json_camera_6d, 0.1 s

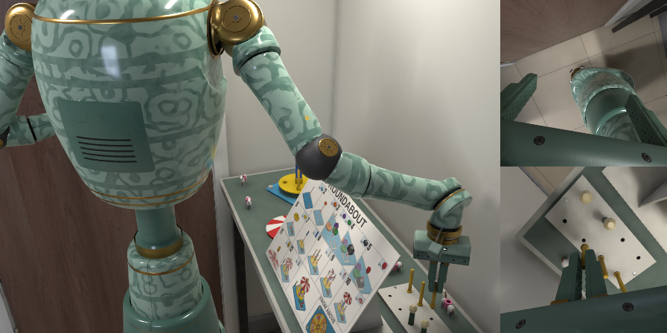R 408 262 1118, 1 93 36, -96 -9 27, 6. L -384 -2 1543, 11 77 62, 94 12 -31, 110. Base. Camera 866, -4 -89 -46
{"right": {"position": [0.408, 0.262, 1.118], "rotation": [-0.280, 0.348, -0.895, -0.960, -0.091, 0.265], "gripper": 0.006}, "left": {"position": [-0.384, -0.002, 1.543], "rotation": [0.312, -0.621, 0.719, 0.944, 0.118, -0.307], "gripper": 0.110}, "base": [0.000, 0.000, 0.000]}

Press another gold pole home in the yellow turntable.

{"right": {"position": [0.393, 0.216, 1.111], "rotation": [-0.317, 0.352, -0.881, -0.948, -0.112, 0.297], "gripper": 0.000}, "left": {"position": [-0.385, -0.002, 1.543], "rotation": [0.312, -0.621, 0.719, 0.944, 0.118, -0.307], "gripper": 0.110}, "base": [0.000, 0.000, 0.000]}
